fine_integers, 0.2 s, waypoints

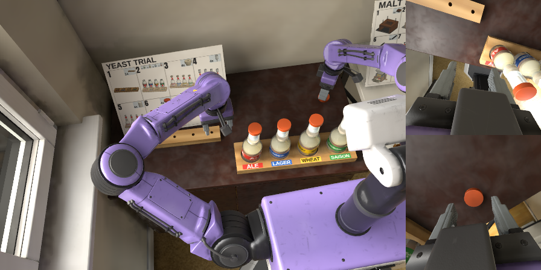R 611 -207 56, 0 0 -100, 82 -57 0, 64. L 440 220 231, 0 0 -100, 0 -100 0, 60. Base. Camera -94 246 1193, 47 2 -88, -16 -98 -11
61088,-20676,5628,-27808,-14529,-23,6424,44014,21967,23053,31408,51,37,6001,0,0,0

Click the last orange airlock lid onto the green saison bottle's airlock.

61011,-20889,2339,-27811,-14541,-33,6424,44046,21958,23040,31408,52,31,6001,0,1,3
